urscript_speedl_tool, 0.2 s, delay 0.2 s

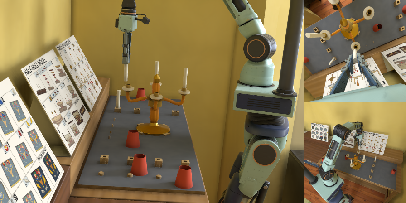R -92 299 1809, 0 100 0, -16 0 -99, 14. Base. Camera 1418, 2 26 97, 100 -6 0

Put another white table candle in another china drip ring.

speedl(in_tool([0.022, 0.013, 0.016, 0.00, 0.00, 0.00]), a=5)
rq_move(239)
set_base([0.000, 0.000, 0.00])
